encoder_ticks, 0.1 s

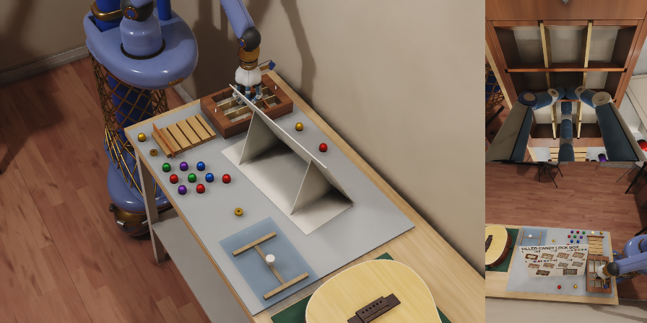R joints -42 35 -17 111 15 37 48, 443 199 58, 0 -2 -100, 84 -54 1, 7, tips 0 -11 145, 8 4 144, -13 8 146. Torso joints 531. Base. Camera 1756 -648 1441, -57 36 -73, 53 85 0
1574,2443,1855,3312,2215,2464,2596,7,0,-11,145,8,4,144,-13,8,146,531,0,0,2048

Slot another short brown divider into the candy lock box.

1574,2444,1855,3311,2215,2465,2596,9,0,-10,145,12,6,146,-12,8,146,531,0,0,2048
